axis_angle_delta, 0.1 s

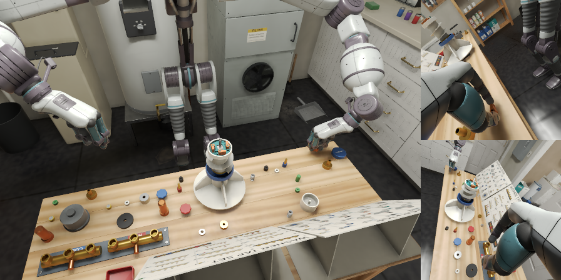R 528 -354 334, 0 1 -100, 53 85 1, 16, tips 21 33 153, 23 84 155, 9 54 92. L 471 464 33, 0 -5 -100, 6 100 -5, 7, tips 21 -39 153, 24 -78 154, 9 -55 80. Camera 1079 -138 835, -68 15 -72, 23 97 -2

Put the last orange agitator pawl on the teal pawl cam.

right position: 0.0 0.0 0.0; gripper: 1.6; thumb: 0.0 0.0 0.0; index: 0.0 0.0 0.0; middle: 0.0 0.0 0.0
left position: 0.2 -1.0 2.1; rotation: -0.89 0.13 -0.44 0.1; gripper: 0.0; thumb: 0.2 -1.4 -0.4; index: 0.2 1.3 -0.4; middle: 0.0 -0.1 -0.1
